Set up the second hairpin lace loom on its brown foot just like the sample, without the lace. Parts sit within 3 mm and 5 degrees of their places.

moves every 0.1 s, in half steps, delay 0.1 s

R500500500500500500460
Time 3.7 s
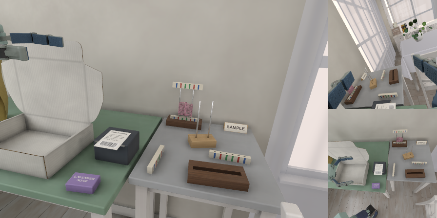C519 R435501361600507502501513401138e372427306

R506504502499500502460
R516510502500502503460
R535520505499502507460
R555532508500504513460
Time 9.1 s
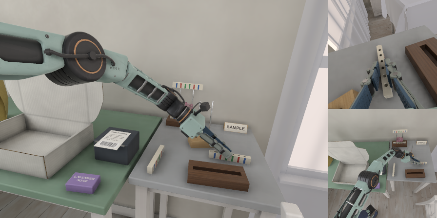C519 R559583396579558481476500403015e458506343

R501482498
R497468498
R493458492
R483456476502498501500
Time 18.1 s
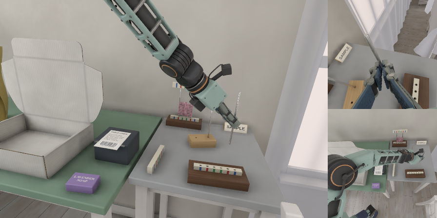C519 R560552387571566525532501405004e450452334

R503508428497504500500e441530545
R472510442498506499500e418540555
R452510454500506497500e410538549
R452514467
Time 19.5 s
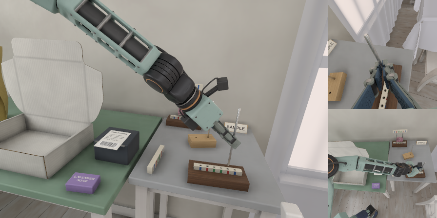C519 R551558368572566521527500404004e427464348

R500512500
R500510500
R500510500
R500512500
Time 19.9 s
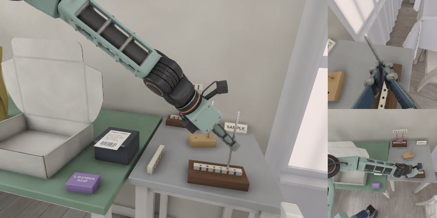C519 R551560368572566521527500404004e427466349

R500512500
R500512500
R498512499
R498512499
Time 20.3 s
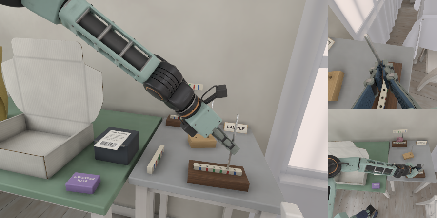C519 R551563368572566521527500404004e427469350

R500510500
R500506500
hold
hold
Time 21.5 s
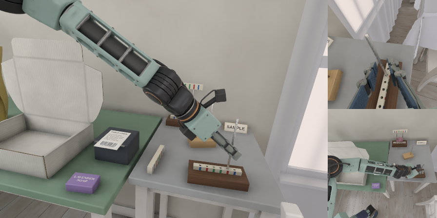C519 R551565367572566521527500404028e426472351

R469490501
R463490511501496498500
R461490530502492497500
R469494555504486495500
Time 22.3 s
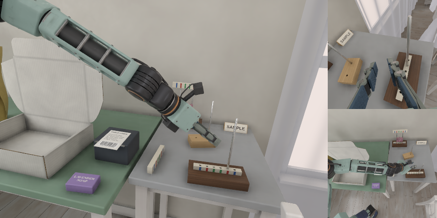C519 R540563386571561535543502410028e413480354

R498512598503470492500
R502510588503474492500
R503508574502478494500
R499506553502482497500
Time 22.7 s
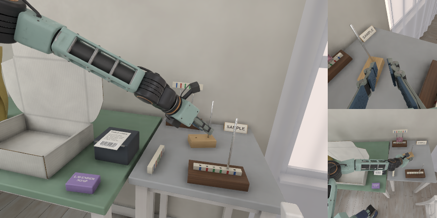C519 R540565404566557548559501419028e415487355

R501504531502490497500
R500502516501494498500
hold
hold
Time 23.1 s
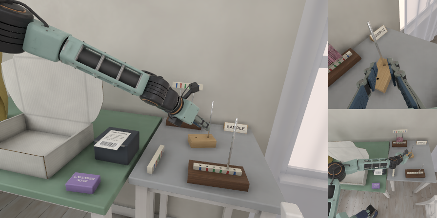C519 R539566413562556555566500425028e418491355

hold
R506502505
R514504511
R523510519
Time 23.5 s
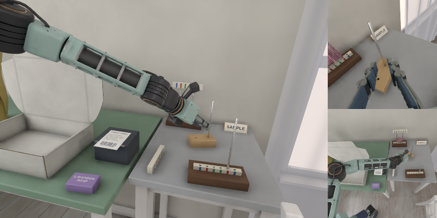C519 R540566413562556555566500425028e418492355

R530512524
R530512524
R524510521
R516506515
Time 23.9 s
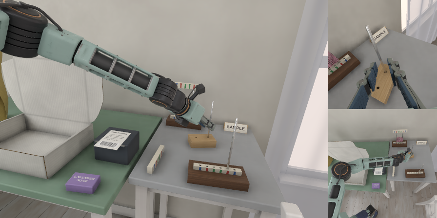C519 R546568418562556555566500425028e426493354

R509504507
hold
hold
R500500500501500498472
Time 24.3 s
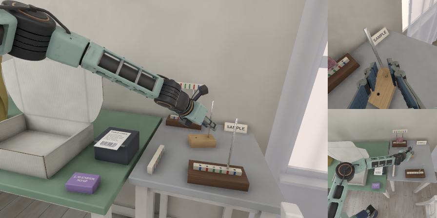C519 R548569420562556555566500425028e430494354

hold
hold
hold
hold
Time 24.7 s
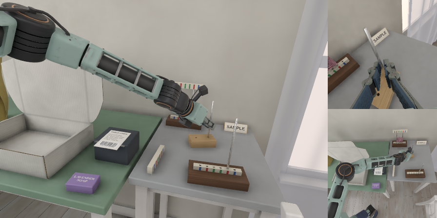C519 R548569420563555555566500425006e429495354

hold
hold
hold
R502492501
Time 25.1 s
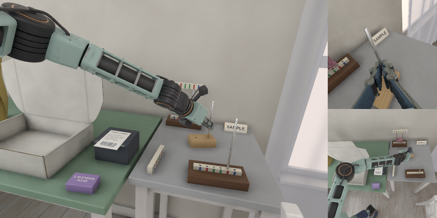C519 R548569420563555555566500425004e429495354

R502484501499502502500
R500470500
R498458499e493470499
R498448496e491462498
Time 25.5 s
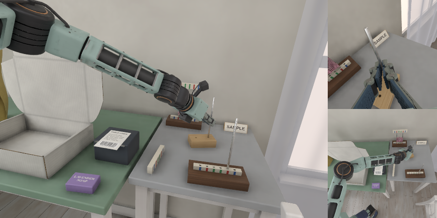C519 R548565420563556554565500424004e429491354

R497444488500498500500
R494454469
R490468451500496500500
R484482431
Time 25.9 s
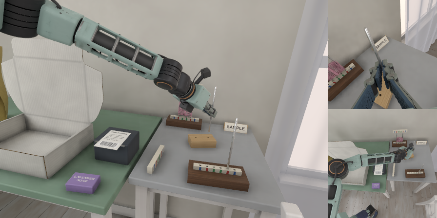C519 R547554416562556555566500425004e427483353

R480496415500496500500
R479502407501494498500
R479506401500494500500
R479506401500494500500e488510503
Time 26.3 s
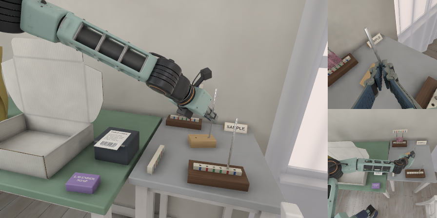C519 R543553397560555558569500428004e420481354

R479508404500494500500
R480510413500494500500
R483512422500496500500
R488516442500496500500
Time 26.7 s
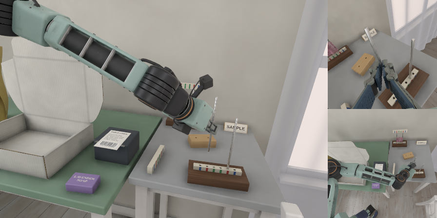C519 R538554377558555560572500431004e418483354

R493518461
R498516480
R499510492
hold
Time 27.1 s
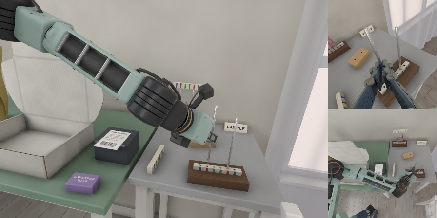C519 R537558369557555561573500432004e421486355

R500502500
hold
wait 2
R500504500
R498510499
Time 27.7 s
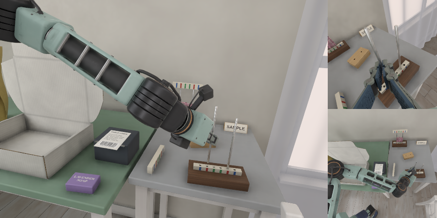C519 R537558369557555561573500432004e421486355

R498512499
R498512499
R500512500
R500512500
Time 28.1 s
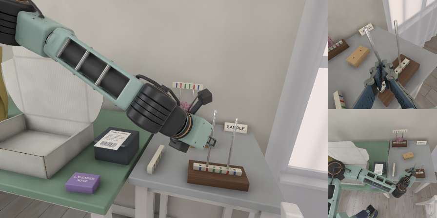C519 R536561369557555561573500432004e421488355

R500512500499500502500
R500510500
R500510500
R500512500
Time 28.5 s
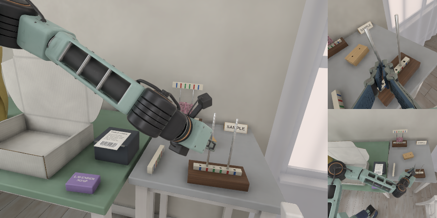C519 R537563369557555561573500432004e421489355

R498512499
R498508499
hold
hold
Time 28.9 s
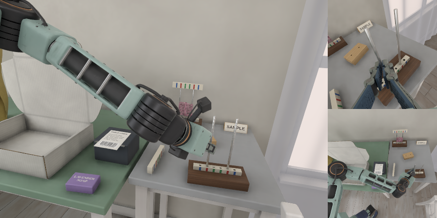C519 R536565369557555561573500432004e422491355

hold
R500500500500500500522
hold
hold
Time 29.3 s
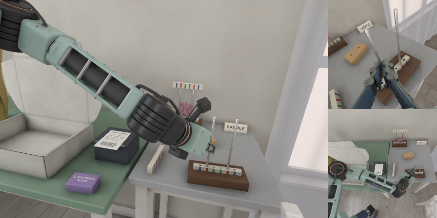C519 R536565369557555561573500432009e422491355

hold
hold
hold
R498500499
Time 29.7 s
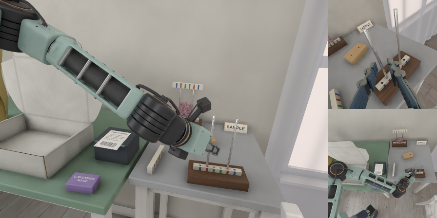C519 R536565369557555561573500432028e422491355

R494498495
R484496488500498500500
R475494480
R461496485500494500500
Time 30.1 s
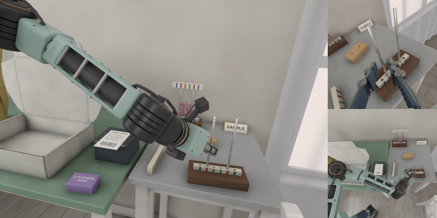C519 R534565367556555561574500432028e421490355

R447502496500488500500
R436510513500480500500
R425522533500472500500e473524502
R420528546501468498500e474534500
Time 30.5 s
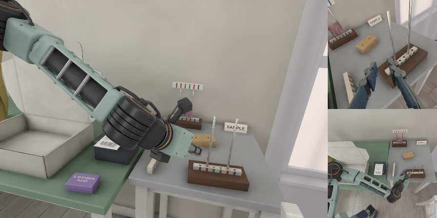C519 R522566368549555567581500441028e416491355

R419528553503464500500e476532501
R425528553502466501500
R431526548500470500500
R446520536500476500500
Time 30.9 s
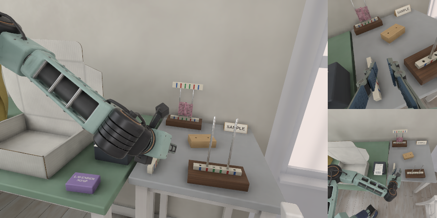C519 R504572379531554578593500463028e410497355

R464512523502484501500
R482508513502492501500
R493504505500496500500
hold
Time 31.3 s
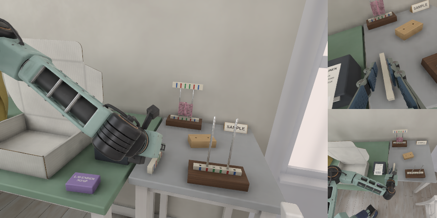C519 R497575384523554581596500473028e407500355

hold
hold
R502506501
R502512504
R504522508
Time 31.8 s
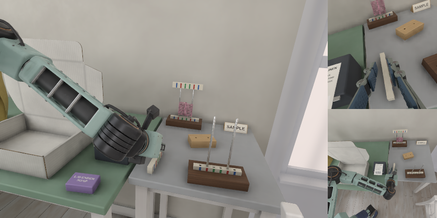C519 R498575384523554581596500473028e407500355

R504530511
R504532511
R504528508
R501520506
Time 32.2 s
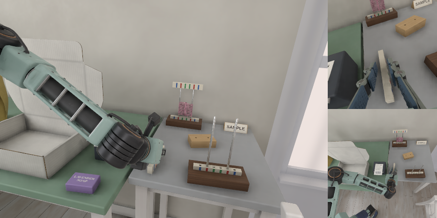C519 R498581386523554581596500473028e409503355

R499512504
hold
hold
R501500498500500500480
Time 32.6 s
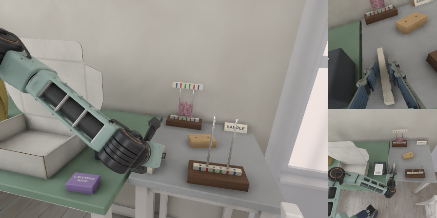C519 R499584387523554581596500473028e409505355

hold
hold
hold
hold
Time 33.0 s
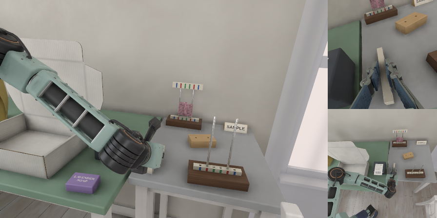C519 R499584386523554581596500473016e409505355

hold
hold
hold
R500492500
R500482500
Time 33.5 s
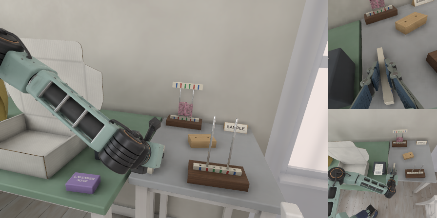C519 R499584386523554581596500473015e409505355

R502466501500502500500
R504454501500504500500
R513446500500510500500
R523444500502520501500
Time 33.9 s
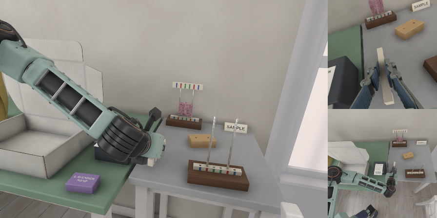C519 R499576386525554580596500471015e408500355

R533448501500528500500
R538454497500534500500
R544456496500538500500
R542458498500538500500
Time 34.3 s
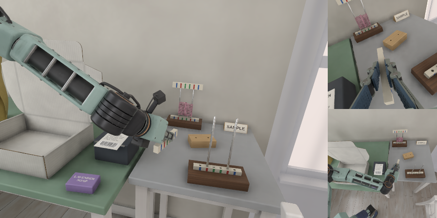C519 R507565386541554573587501450015e403489354

R542458498498538499500
R542458498500540497500
R542456498501540498500
R544458499500540500500
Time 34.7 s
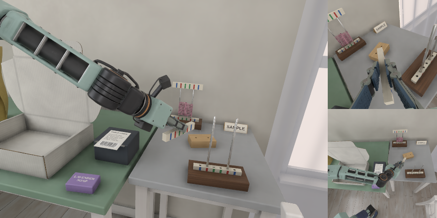C519 R518554385563554556566501425015e396476351

R542460498500538500500
R542458498500538500500
R542456498500538500500
R542456498498538499500
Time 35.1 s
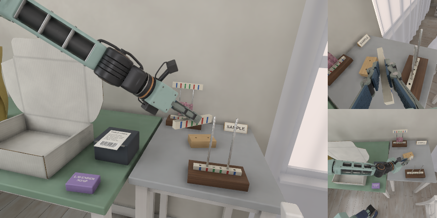C519 R526546385575554538545501411015e397468349

R544458496500538497500
R542458498501538498500
R544458496500538500500
R542460495500536500500
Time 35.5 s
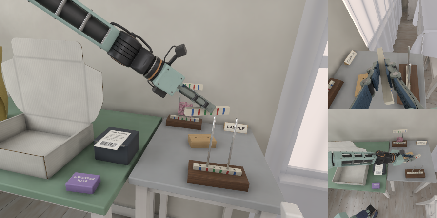C519 R535537385583553515517501401015e405458346

R539462495500536500500
R534470496501532498500
R527482496501524498500
R520494498500516500500
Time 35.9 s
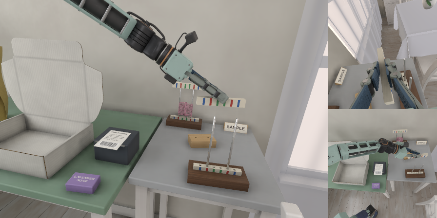C519 R543530384584553493491501400015e417455345

R511502499500510500500
R503508500
R500506500
hold
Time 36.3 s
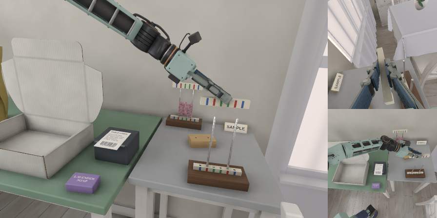C519 R545531384584553488485501401015e421457346

hold
hold
R499500492
R496502479
R494502462500498500500
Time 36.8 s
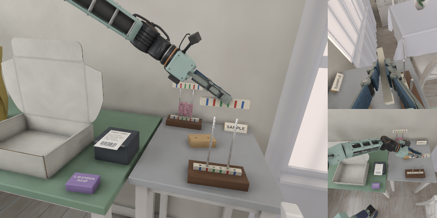C519 R545530383584553488485501401015e420457346

R493504451499498502500
R491506450
R492506455499500502500
R494506469
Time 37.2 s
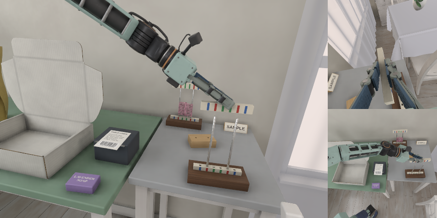C519 R544531373584554489487501401015e417453344

R498504483
hold
hold
hold
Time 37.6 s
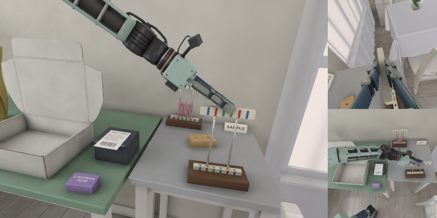C519 R543532369583554489487500401015e415452344

R500500500
R500502500
R500504500500498500500
R500508500
R498508499
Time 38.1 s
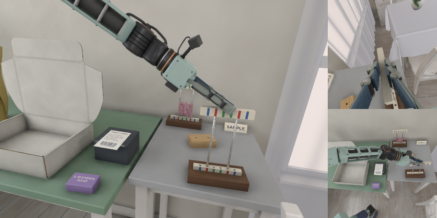C519 R543533369583554489487500401015e415453344

R498510499
R500508500500496500500
R500508500500488500500
R498506499500482500500
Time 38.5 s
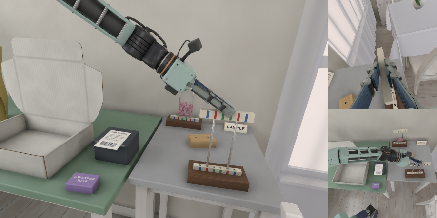C519 R543535369584554491490500401015e415454345

R498504499500480500500
R498504499500490500500
R499506502500508500500
R500506503500520500500
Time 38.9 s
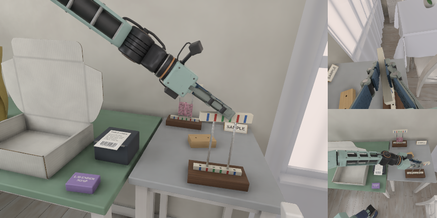C519 R543536368584554499499500400015e412454345

R502506501500522500500
R500506500500516500500
R500506500
R500504500
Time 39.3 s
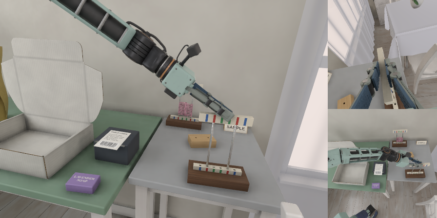C519 R543538369583554488486500401015e415456346

hold
R500502500500500500500
hold
hold
R500502500500500500513
